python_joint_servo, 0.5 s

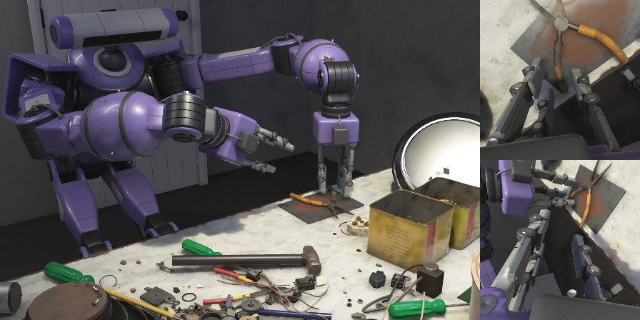R joints 125 45 -59 55 -46 74 -156, 758 121 144, -17 85 -50, 9 -49 -87, 40. L joints 136 75 -90 71 103 -89 -5, 753 302 34, 0 0 -100, -50 -87 0, 34. Torso joints 158. Camera 1598 -475 505, -80 50 -34, 53 85 -2
right.servo_j([2.184, 0.777, -1.034, 0.965, -0.809, 1.299, -2.718])
right.gripper.move(0.040)
left.servo_j([2.369, 1.305, -1.575, 1.240, 1.794, -1.549, -0.082])
left.gripper.move(0.034)
torso.move(0.158)

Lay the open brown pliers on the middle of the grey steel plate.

right.servo_j([2.190, 0.779, -1.034, 0.968, -0.809, 1.300, -2.713])
left.servo_j([2.519, 1.287, -1.581, 1.152, 1.823, -1.702, -0.117])
torso.move(0.155)
